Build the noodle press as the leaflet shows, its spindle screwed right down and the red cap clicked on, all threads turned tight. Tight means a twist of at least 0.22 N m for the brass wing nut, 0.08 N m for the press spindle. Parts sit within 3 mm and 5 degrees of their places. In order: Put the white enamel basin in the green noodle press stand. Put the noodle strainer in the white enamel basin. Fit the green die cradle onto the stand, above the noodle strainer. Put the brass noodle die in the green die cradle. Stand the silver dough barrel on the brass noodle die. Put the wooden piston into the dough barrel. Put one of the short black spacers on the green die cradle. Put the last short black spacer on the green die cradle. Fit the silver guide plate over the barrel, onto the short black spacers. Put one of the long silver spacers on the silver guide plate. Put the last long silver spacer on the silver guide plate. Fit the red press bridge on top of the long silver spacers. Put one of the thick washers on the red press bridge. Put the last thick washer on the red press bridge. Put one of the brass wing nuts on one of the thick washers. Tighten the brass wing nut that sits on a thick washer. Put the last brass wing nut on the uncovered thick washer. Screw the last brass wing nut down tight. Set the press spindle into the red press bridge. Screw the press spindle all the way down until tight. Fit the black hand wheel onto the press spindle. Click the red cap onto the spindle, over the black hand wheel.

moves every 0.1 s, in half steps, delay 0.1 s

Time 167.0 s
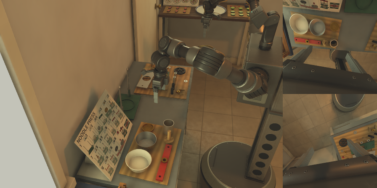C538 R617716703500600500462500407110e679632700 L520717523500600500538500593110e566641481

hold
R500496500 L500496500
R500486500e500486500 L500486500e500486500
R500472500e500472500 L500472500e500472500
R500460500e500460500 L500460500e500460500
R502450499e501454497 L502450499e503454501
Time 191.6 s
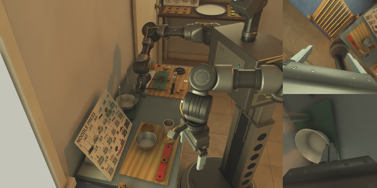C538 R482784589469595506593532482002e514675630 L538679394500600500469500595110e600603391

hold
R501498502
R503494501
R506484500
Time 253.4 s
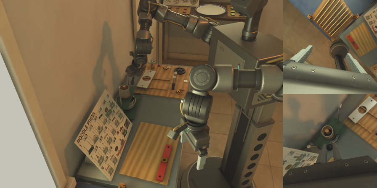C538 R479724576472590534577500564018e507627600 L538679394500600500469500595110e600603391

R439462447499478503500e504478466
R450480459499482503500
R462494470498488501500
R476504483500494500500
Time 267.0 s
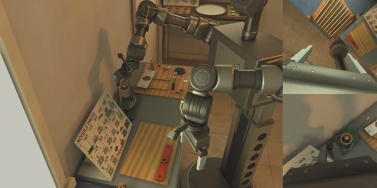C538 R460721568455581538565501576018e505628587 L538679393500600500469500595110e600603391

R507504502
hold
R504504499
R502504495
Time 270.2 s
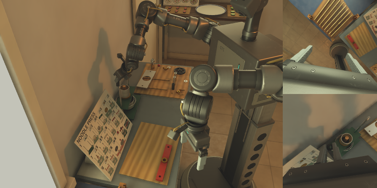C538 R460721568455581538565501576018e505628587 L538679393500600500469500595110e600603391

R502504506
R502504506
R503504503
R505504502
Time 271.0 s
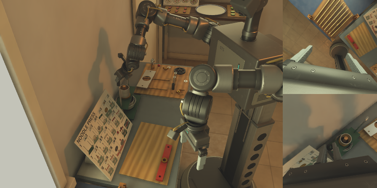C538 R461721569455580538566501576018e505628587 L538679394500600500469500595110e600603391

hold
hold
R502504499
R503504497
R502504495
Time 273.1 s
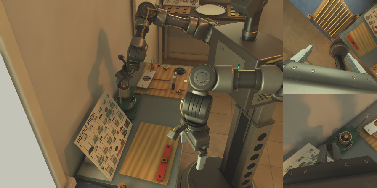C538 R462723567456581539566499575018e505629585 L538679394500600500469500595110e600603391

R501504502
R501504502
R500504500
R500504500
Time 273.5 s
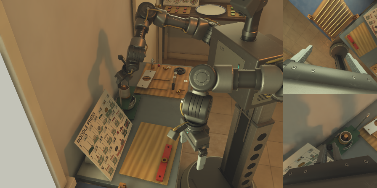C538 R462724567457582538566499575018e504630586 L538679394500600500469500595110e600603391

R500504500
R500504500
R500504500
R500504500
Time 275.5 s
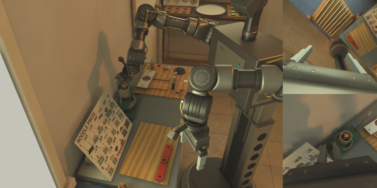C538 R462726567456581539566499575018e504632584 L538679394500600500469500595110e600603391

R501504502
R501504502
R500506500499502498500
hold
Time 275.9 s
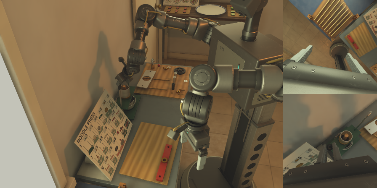C538 R462726567456581539566499575018e504632584 L538679394500600500469500595110e600603391

R500506500
hold
R500506500
hold
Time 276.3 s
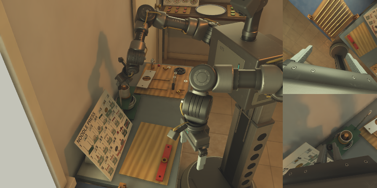C538 R462727567457581539566499575018e503633584 L538679394500600500469500595110e600603391

R500506500
R500506500
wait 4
R500500500
hold
hold
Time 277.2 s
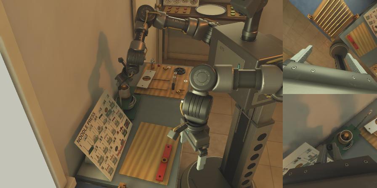C538 R462727567457582539566499575018e503633584 L538679394500600500469500595110e600603391

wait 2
R500520500
R500544500
R500570500
R502588499
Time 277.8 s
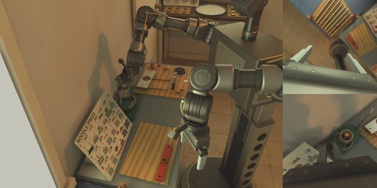C538 R462732567456581540566499575018e502638583 L538679394500600500469500595110e600603391

R503588497
R503586497
R503584497e494560485
R503580497e496566489
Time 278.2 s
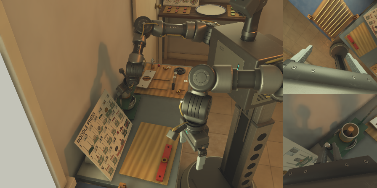C538 R461749568457581540567498575018e500651580 L538679394500600500470500595110e600603391

R503564497e496562500
R503546497
R503524497
hold
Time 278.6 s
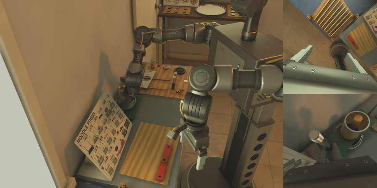C538 R461761568457581540566498575018e500660580 L538679394500600500470500595110e600603391

hold
hold
hold
R499500498500500500500
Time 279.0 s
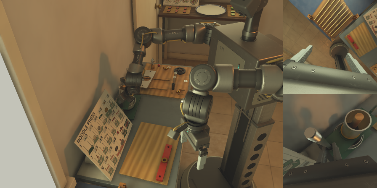C538 R461761567457581540566499575018e500660580 L538679394500600500469500595110e600603391

hold
hold
hold
R500500500
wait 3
R500500500500500500514
hold
hold
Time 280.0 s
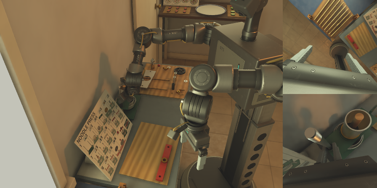C538 R461761567457581540566499575026e500660580 L538679394500600500469500595110e600603391

hold
R500498500
R502496499
R504492499499500498500
R504476499
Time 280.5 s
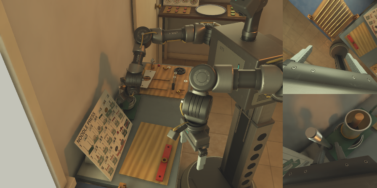C538 R461761567457581540566499575032e500660580 L538679394500600500469500595110e600603391

R504460499
R510456494
R523464487
R539488478
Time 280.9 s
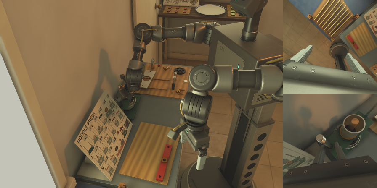C538 R463753566457581539566499575032e500654581 L538679394500600500469500595110e600603391

R554514473
R568546470
R576566470e504546443
R581578477500502500500e507548435
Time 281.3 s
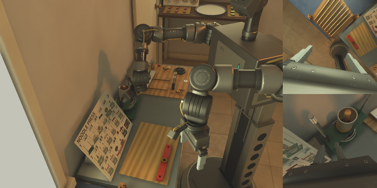C538 R474758561457581539566499575032e500660573 L538679394500600500469500595110e600603391

R584578489499504498500e512552437
R587576503497508499500
R586570516497510499500
R583564537497512497500
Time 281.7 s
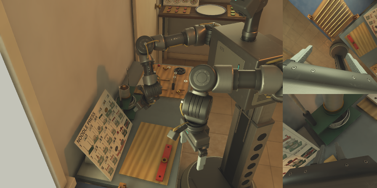C538 R491773559459582540569499572032e502671564 L538679393500600500469500595110e600603391

R577556554496514495500
R571544573496514495500
R566530586497514497500
R555514597497514497500e496514566
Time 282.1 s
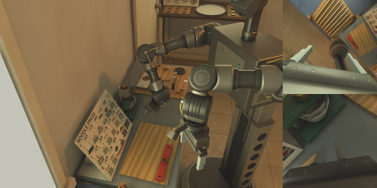C538 R506783570464584541575499566032e503681571 L538679394500600500469500595110e600603391

R547504604497516497500
R540494609497516497500
R536488610497516497500
R532480610495516498500
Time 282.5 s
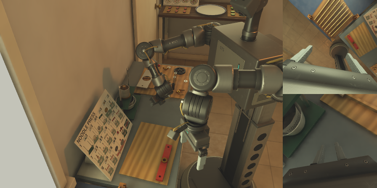C538 R516784591470585543582499557032e502681589 L538679394500600500469500595110e600603391

R532474610495516498500
R534470609497514497500
R537470606497514497500e539468646
R544468601495516498500e561472657
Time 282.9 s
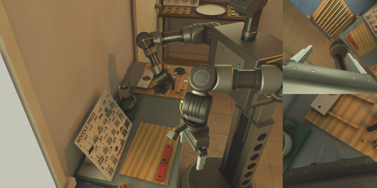C538 R522780611476587543587500550032e505676609 L538679394500600500469500595110e600603391

R552470596495516498500e579478658
R563476585496514500500e590494643
R572482571497514499500e587504619
R579492549497512499500e563510574
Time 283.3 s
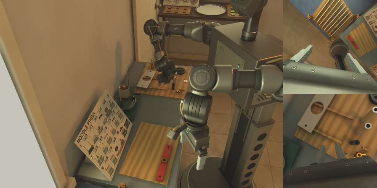C538 R534773631482589542592500539032e524672645 L538679394500600500469500595110e600603391

R578500530497510499500
R567508513497508499500
R550510502
R531510497500502500500
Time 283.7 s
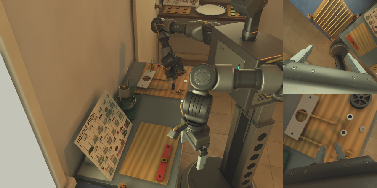C538 R547773637485590542594500533032e529675650 L538679394500600500469500595110e600603391

R518508495
hold
hold
hold
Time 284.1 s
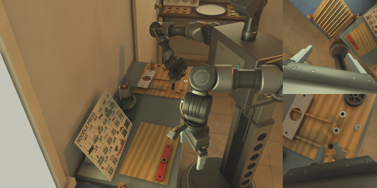C538 R551775636485590542595500533032e526679646 L538679394500600500469500595110e600603391

hold
hold
R500514500
R500530500
R501538502e527524520
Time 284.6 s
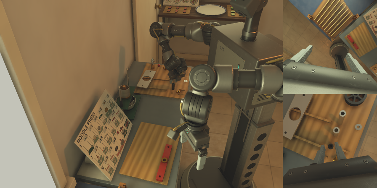C538 R551778636485590542595500532032e527680646 L538679394500600500469500595110e600603391

R500534500e531524524
R501520502
hold
R499500498
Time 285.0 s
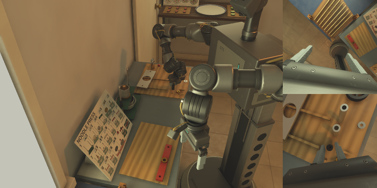C538 R551782637485590542595500533032e531684649 L538679394500600500469500595110e600603391

hold
R501500497500500500468
hold
hold
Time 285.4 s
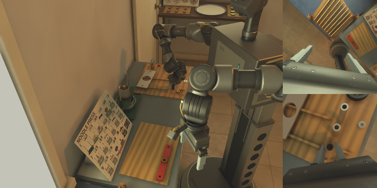C538 R551782636485590542595500533019e531684649 L538679394500600500469500595110e600603391

hold
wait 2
R500494500
R500488500
R501472502
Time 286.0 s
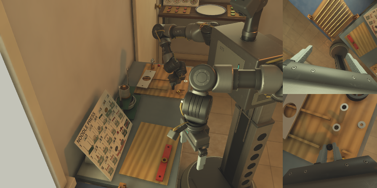C538 R551781636485590542595500532018e531683649 L538679394500600500469500595110e600603391

R499456503
R491444504
R479442508
R459452511
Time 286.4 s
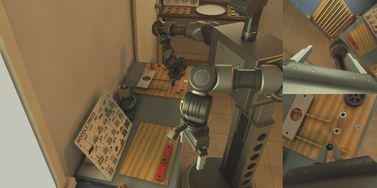C538 R550771637485590541595500533018e531677651 L538679394500600500469500595110e600603391

R439468515
R419484512
R404492507
R395484496
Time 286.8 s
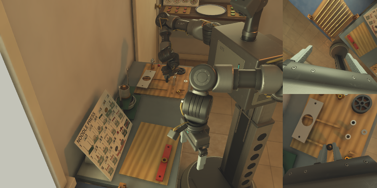C538 R535767639486590542595500532018e537669658 L538679394500600500469500595110e600603391

R395472485e480472486
R400452474e466464474
R409438469e460454468
R415428464e456440459
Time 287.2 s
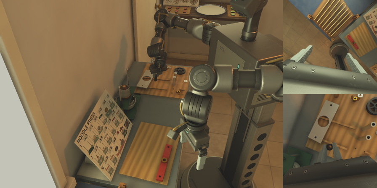C538 R515758635486590541595500532018e532662654 L538679394500600500469500595110e600603391

R422422464e453426452
R425416461e460420451
R428414459e465420449
R430414458e472422449
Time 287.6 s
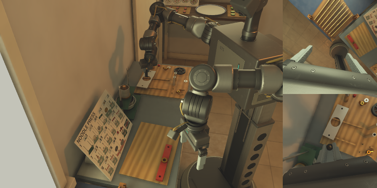C538 R500742627486590542595500532018e524647645 L538679394500600500469500595110e600603391

R433412460e475426447
R432416458e479430446
R430418457e479436441
R431432460e482436436
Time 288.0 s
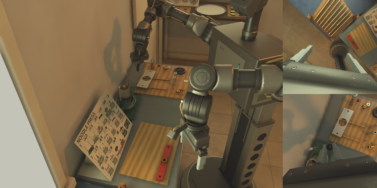C538 R486725619486590542595500532018e520632634 L538679394500600500469500595110e600603391

R437446464501500502500e483450440
R449468473e485470450
R460484479
R474498489
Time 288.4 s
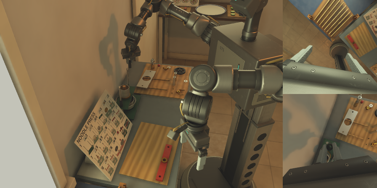C538 R475718613485589542595500532018e516625624 L538679393500600500469500595110e600603391

R486504497
R496504500
R500502500
hold
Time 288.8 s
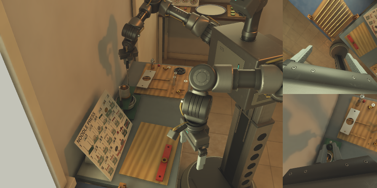C538 R473718612485590542595501532018e515626623 L538679394500600500469500595110e600603391

hold
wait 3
R499500503
R498500507
R497502510
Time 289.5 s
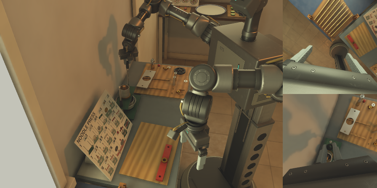C538 R473718612485590542595501532018e516626623 L538679394500600500469500595110e600603391

R496502512
R496502512
R496502512
R498502511
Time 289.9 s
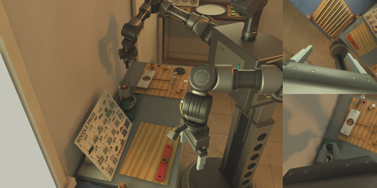C538 R472719615485590542595501532018e516627625 L538679394500600500469500595110e600603391

R498504511
R498506507
R499510503
R500512500
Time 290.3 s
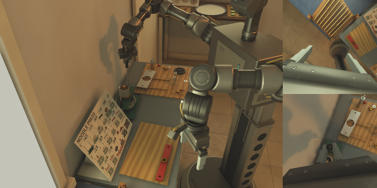C538 R472720617485590542595501532018e516628626 L538679394500600500469500595110e600603391

R499512498
R500512500
R502512499
R502512499
